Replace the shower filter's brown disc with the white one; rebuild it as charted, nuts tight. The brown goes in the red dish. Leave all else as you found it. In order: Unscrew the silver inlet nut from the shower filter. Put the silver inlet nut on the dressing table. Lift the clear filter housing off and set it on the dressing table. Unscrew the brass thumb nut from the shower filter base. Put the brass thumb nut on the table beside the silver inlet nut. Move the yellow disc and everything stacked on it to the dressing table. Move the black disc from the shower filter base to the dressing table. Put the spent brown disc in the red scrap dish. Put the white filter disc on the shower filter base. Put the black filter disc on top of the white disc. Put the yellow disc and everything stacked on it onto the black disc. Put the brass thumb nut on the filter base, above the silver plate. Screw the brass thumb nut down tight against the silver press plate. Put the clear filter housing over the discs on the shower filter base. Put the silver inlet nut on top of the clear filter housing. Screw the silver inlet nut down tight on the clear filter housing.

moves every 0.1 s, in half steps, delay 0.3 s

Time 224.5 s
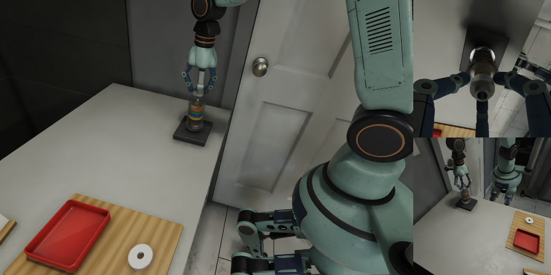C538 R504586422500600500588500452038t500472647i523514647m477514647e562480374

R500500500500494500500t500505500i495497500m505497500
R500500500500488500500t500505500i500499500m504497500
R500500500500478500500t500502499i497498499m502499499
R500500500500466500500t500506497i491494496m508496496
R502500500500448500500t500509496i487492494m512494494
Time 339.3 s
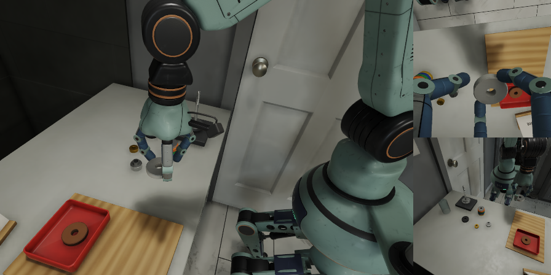C538 R488582335499600499423499436046t500472644i530514645m470513645e562477350

R520486599
R522488599
R521492601
R521496601
R521498601
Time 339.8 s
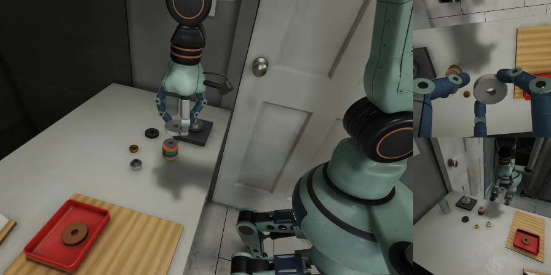C538 R494576361500600499423499436046t500472644i530514645m470513645e570473356

R521498603
R521500603
R521504601
R521506601
R520508599
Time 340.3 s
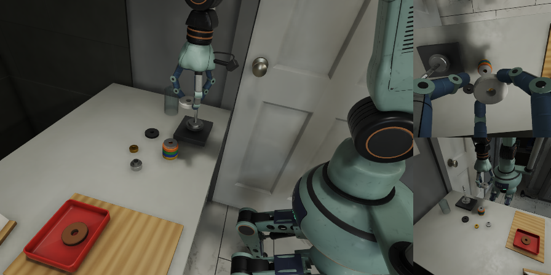C538 R500574389500600499423499436046t500472644i530514645m470513645e571473361

R520514595
R516520582
R511522557
R507522532
R502514513
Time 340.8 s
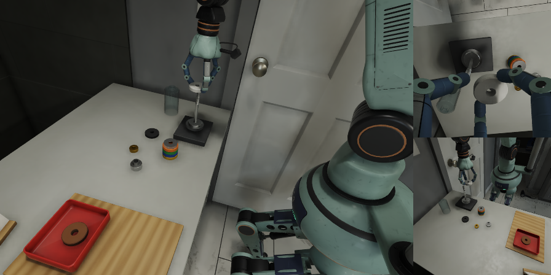C538 R505576416500600499423499436046t500472644i530514645m470513645e567476369

R502504502502502500500
hold
hold
hold
hold
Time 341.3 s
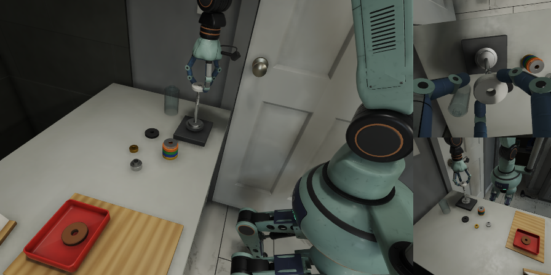C538 R507581424500600499423499436046t500472644i530514645m470513645e565479373

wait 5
R498504502
R498508502502498500500
R498510502
R500510500
R500512500
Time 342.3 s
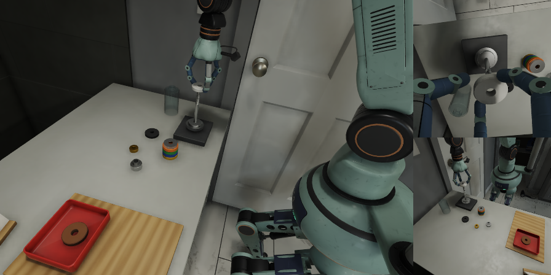C538 R507581424500600500423500437046t500472644i530514645m470513645e564479373

R500514500
R500518500
R500526500
R500538500
R500546500
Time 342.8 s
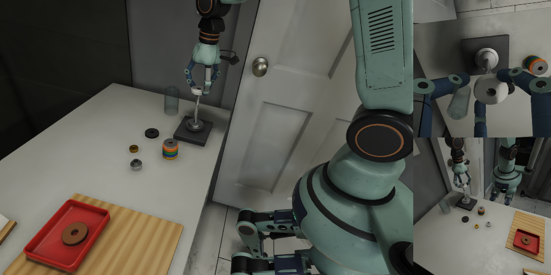C538 R507584424500600500423500436046t500472644i530514645m470513645e563479374

R500550500
R500548500
R500542502497500506500
R502534502492500511500
R504526503485500516500
